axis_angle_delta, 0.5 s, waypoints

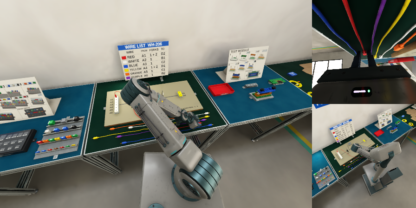R 416 -154 865, 15 -73 -67, 98 20 0, 19. Base. Camera -1 152 1605, 62 2 -78, 3 -100 0

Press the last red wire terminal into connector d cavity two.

position: 0.0 -0.2 0.2; gripper: 1.5
base: 0.0 0.0 0.0
